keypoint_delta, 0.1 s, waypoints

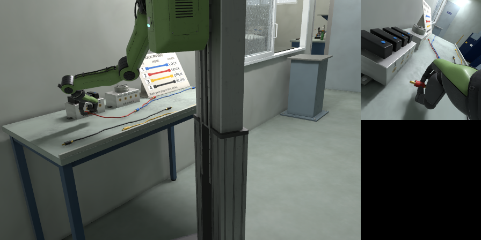R -490 445 1448, -13 98 15, 65 -2 76, 3, tips 17 33 107, 19 58 107, 6 45 63, -10 44 55. Base. Camera 1343, -1 32 95, 100 4 0

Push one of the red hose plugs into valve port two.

R499501500503499504497499497t501506497i501494497m500500501r500500500 B517499453
